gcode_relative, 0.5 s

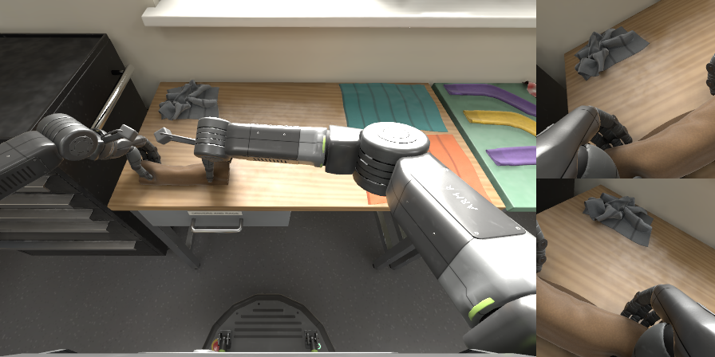R 489 157 807, -13 20 -97, 99 -1 -14, 46, tips 15 17 124, 21 78 125, 4 77 125, -12 77 122, -28 80 110. L 493 323 808, -15 -22 -97, -99 1 15, 40, tips 15 -18 124, 21 -73 125, 4 -73 125, -12 -74 121, -28 -76 109. Base. Head 0 52. Camera 100 3 1338, 56 0 -83, 0 -100 0

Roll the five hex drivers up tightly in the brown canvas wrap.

T1 G91 G1 X8.8 Y0.4 Z0.3 A-0.1 B-1.1 C0.0 S56.6
T1 M100 (thumb) -0.2 -3.4 -0.1
T1 M100 (index) 0.1 3.0 0.0
T1 M100 (middle) -0.1 2.4 0.1
T1 M100 (ring) 0.0 2.6 0.5
T1 M100 (little) -0.2 3.8 0.1
T2 G91 G1 X8.3 Y0.0 Z-0.8 A0.0 B-1.3 C0.0 S54.8
T2 M100 (thumb) 0.0 1.8 0.8
T2 M100 (index) 0.0 -4.8 0.1
T2 M100 (middle) -0.1 -4.3 0.2
T2 M100 (ring) 0.0 -3.8 0.0
T2 M100 (little) -0.4 -5.0 0.1
